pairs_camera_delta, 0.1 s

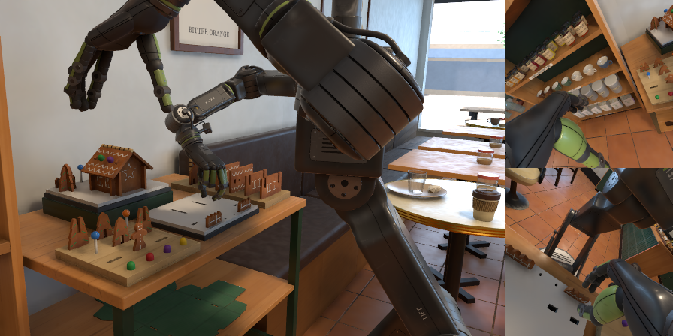R -113 71 1176, -5 99 16, 85 13 -52, 27, tips 15 26 125, 24 68 126, 6 67 125, -10 40 66, -22 39 59. L -174 -91 602, -2 97 22, 98 7 -20, 96, tips 15 12 123, 21 -106 124, 4 -106 125, -13 -107 122, -28 -104 102. Base. Camera 1236, 2 -97 -22

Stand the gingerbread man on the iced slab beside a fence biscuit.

R: position x=-42 y=+2 z=-53 rotation rx=-3.2 ry=-0.2 rz=+2.6 grip=+1 thumb thumb_x=+0 thumb_y=-1 thumb_z=+0 index index_x=+0 index_y=+0 index_z=+0 middle middle_x=+0 middle_y=+0 middle_z=+0 ring ring_x=+0 ring_y=+0 ring_z=+0 little little_x=+0 little_y=+0 little_z=-1 | L: position x=+0 y=+0 z=+0 rotation rx=+0.1 ry=+0.0 rz=+0.0 | base forward=+0 left=+0 turn_left=+0.0
